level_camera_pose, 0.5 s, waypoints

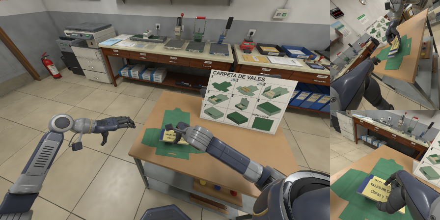R 52 535 347, -34 94 7, 17 -1 99, 33, tips 15 13 124, 15 77 125, 6 45 63, -10 43 56, -22 42 51. L -222 510 333, 22 97 11, -86 24 -46, 96, tips 15 36 107, 21 -130 107, 4 -130 109, -13 -131 105, -31 -125 83. Base. Camera 586, 0 70 71, 100 0 0
R513634337466594507517499599033t500500500i500500500m500500500r500500500l500500500 L444627333522597511414524454096t500500500i500500500m500500500r500500500l500500500 B500500500

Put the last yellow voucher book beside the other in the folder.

R511638329467594506517500599018t501523496i503478495 L445627333521597511415524454096i500501500
